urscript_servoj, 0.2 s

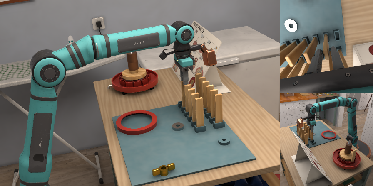R joints -14 12 80 0 88 8, 765 170 151, 0 0 -100, -10 99 0, 23. Base. Camera 486 -1265 820, 5 90 -43, 99 -11 -11
servoj([-0.2362, 0.2147, 1.3879, 0.0016, 1.5333, 0.1317])
rq_move(201)
set_base([0.000, 0.000, 0.0000])

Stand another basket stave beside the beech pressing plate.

servoj([-0.2369, 0.2140, 1.4133, 0.0011, 1.5098, 0.1324])
